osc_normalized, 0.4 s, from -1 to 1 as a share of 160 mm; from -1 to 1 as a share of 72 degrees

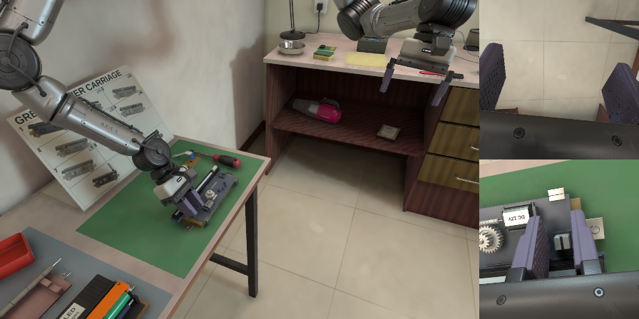R 290 -249 44, 49 30 -82, 51 -86 0, 24. L 524 195 323, 6 -33 -94, -91 -40 8, 94. Base. Camera 847 -447 621, -68 42 -60, 55 83 -4

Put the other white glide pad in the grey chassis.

[-0.062, 0.004, 0.129, 0.032, 0.064, -0.093, 0.50, 0.000, 0.000, 0.000, 0.000, 0.000, 0.000, -1.00, 0.000, 0.000, 0.000]
